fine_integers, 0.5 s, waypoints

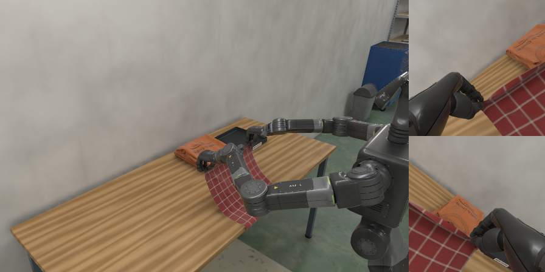R 691 -179 207, 35 0 -94, 94 -1 35, 0, tips 14 42 124, 21 50 126, 4 48 126, -13 47 121, -28 49 109. L 693 175 205, 34 0 -94, -94 2 -34, 0, tips 15 -37 125, 21 -51 126, 5 -48 125, -13 -47 121, -28 -49 110. Base. Camera -156 1150 992, 60 -68 -43, -75 -67 2
69094,-17901,20662,20340,20236,3665,0,1410,4153,12416,2137,5003,12558,372,4814,12558,-1269,4687,12147,-2781,4924,10912,69279,17517,20482,-20142,20472,-3562,0,1511,-3725,12455,2123,-5063,12575,496,-4782,12508,-1275,-4732,12148,-2788,-4864,10967,0,0,0

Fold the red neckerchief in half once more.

63496,-17871,19657,20123,20024,4008,0,2077,7978,10186,1868,2684,11354,494,3612,11838,-1268,4728,12145,-2783,4971,10908,63595,17535,19390,-20073,20174,-3957,0,2066,-7610,10268,1860,-2679,11346,500,-3736,11906,-1276,-4729,12149,-2780,-4861,10968,-18,1,0
